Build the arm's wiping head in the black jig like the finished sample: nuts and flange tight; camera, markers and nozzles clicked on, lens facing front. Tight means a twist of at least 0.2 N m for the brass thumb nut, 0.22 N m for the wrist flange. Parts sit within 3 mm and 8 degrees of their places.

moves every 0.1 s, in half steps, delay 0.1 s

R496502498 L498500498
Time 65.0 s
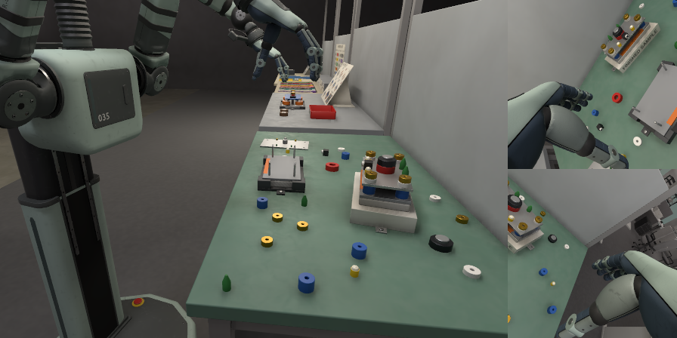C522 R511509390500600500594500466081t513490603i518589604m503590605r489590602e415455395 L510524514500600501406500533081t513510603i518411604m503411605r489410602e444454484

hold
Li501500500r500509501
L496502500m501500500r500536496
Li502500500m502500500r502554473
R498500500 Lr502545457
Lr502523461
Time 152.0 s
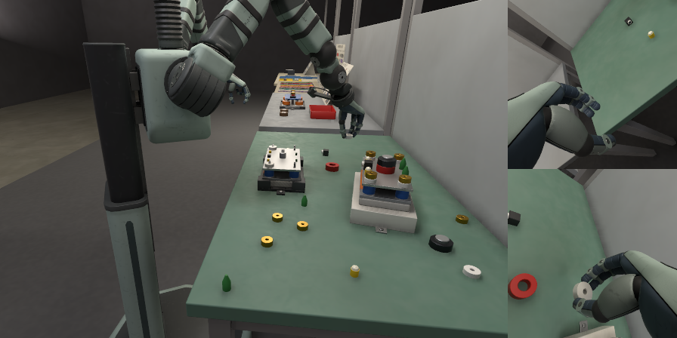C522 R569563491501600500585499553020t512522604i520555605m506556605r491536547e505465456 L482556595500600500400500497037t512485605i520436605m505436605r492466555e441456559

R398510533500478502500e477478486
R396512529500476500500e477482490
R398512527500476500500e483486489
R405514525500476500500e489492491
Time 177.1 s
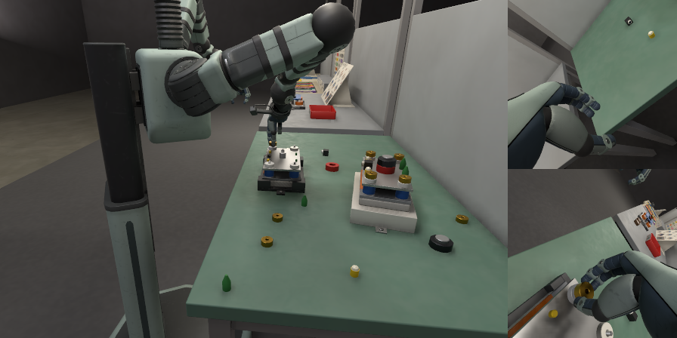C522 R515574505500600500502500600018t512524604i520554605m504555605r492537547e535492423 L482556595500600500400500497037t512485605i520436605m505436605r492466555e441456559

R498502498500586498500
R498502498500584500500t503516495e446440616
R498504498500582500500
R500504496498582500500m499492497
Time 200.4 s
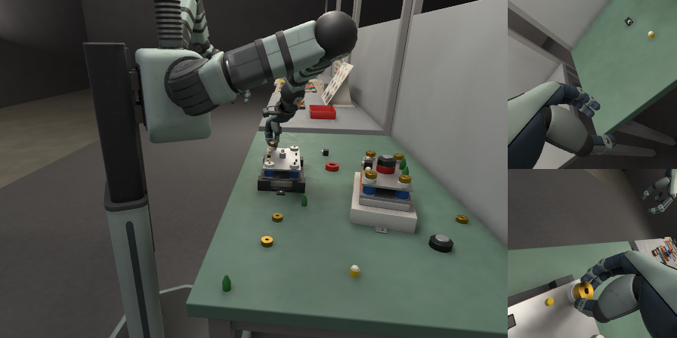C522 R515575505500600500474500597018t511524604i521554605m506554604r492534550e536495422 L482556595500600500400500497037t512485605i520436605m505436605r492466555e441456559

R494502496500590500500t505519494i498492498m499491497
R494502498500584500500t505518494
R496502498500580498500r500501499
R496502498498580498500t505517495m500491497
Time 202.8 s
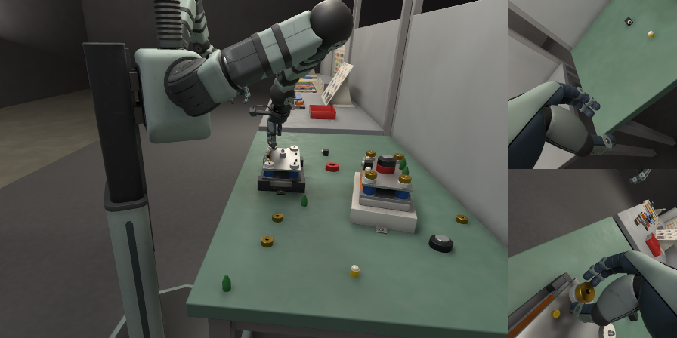C522 R514575505500600500486500599034t513516604i520562606m505562605r492534555e535491423 L482556595500600500400500497037t512485605i520436605m505436605r492466555e441456559

R500502500500386500500
R500502498500386500500
R500502498500386500500t500502500i500496500m500497500
R498500498500386500500t500504500i500494500m500495500
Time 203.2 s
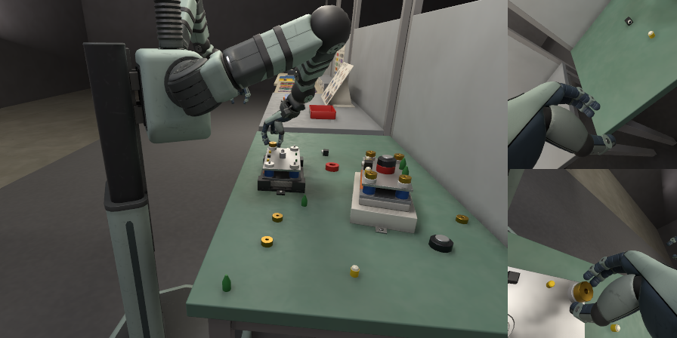C522 R515575505500600500418500558034t513516604i520562606m505562605r492534555e535492433 L482556595500600500400500497037t512485605i520436605m505436605r492466555e441456559

R498500498500404502500t500504500i500494500
R498500496500446502500t500504500i500494500m500495500
Rt500503500m500495500
Rt500503500i500499499
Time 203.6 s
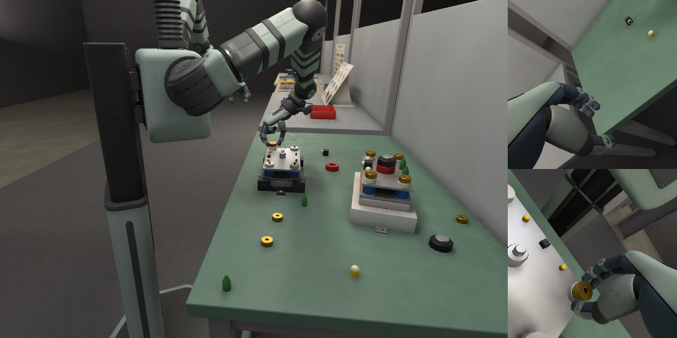C522 R515575506499600500400499497024t513520604i520557606m505557605r492534555e528487452 L482556596500600500400500497037t512485605i520436605m505436605r492466555e441456559

Rt500504500
R500502498t501506499i499494499m500497499
R498502500500502498500t502514496i498490498m499492497r500500498
R498502500500536498500t502517495i498488497m499490496
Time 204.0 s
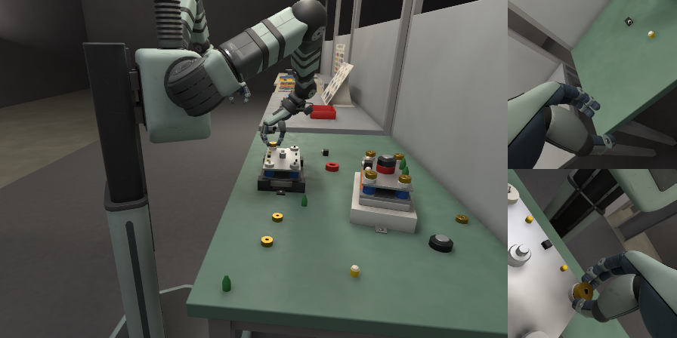C522 R515575505499600500400499497021t512522604i520556605m505555606r492534555e528487452 L482556595500600500400500497037t512485605i520436605m505436605r492466555e441456559

R498502500500580500500t501515495i498490497m500492496r500500497
R500502498500606500500m500494497e546536386
R498502498502612500500t501514496i499492498m500495498r500500498
R498502498500612500500m500494498r500500498
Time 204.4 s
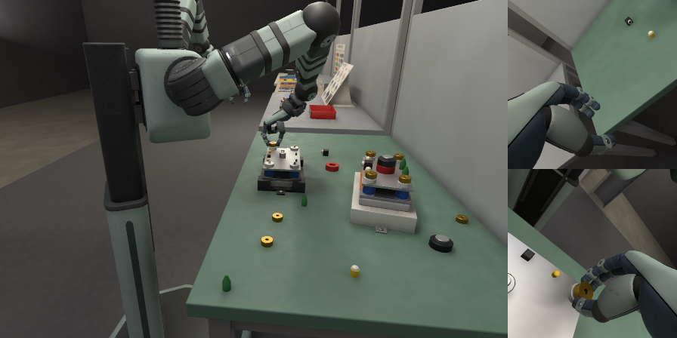C522 R515575505500600500409500542018t513523604i520554605m505554605r492534552e534491438 L482556595500600500400500497037t512485605i520436605m505436605r492466555e441456559

R496502500500612500500t502516495i498490497m500492497r500500498
R496502498500614500500t502517495r500500498
R496502498500612500500t502516495i498491497r500500498e493486490
R496500498500604500500i499492497m500493497r500501498
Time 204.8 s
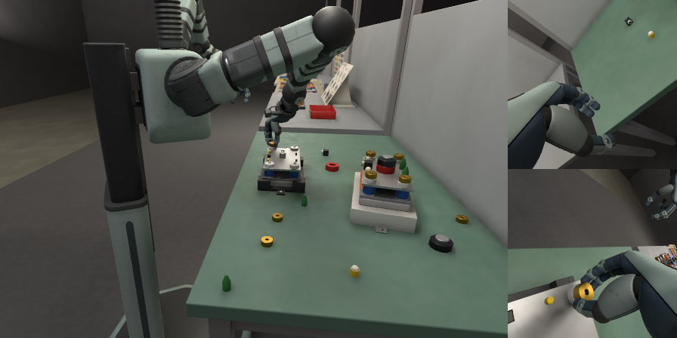C522 R515575505500600500468500595018t511523604i520553605m505554605r492534550e535493423 L482556595500600500400500497037t512485605i520436605m505436605r492466555e441456559

R496500498500594498500t504515496
R496502498500588498500t504514496i499492498m500493497r500501498
R496502498500584498500e450438612
R496500498498582500500
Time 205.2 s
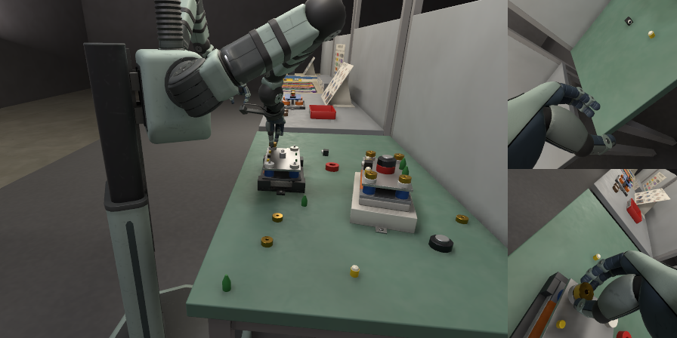C522 R515575506500600500537500593018t511523604i521553605m505554605r492535548e531485434 L482556595500600500400500497037t512485605i520436605m505436605r492466555e441456559

R496502498498584500500
R498502496498588498500r500501500
R498502496498594498500t503510497i499494498m500495498
R498502498498602498500t501503499i499498499m500498499e430508589
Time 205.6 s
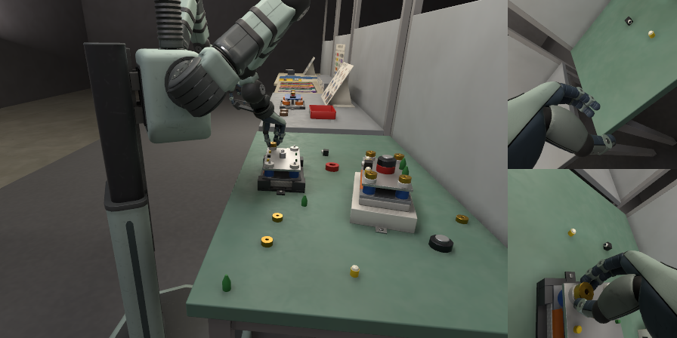C522 R515575506500600500583500556018t511523604i521553606m505555605r492535547e515475459 L482556595500600500400500497037t512485605i520436605m505436605r492466555e441456559

R496500498498602498500t500499500i500501500m500501500r500499500e473540570
R496502498498568498500r500499500
R498502496498522500500t500499500
R498502494500460500500t500499500i500501500m500500499e500478478
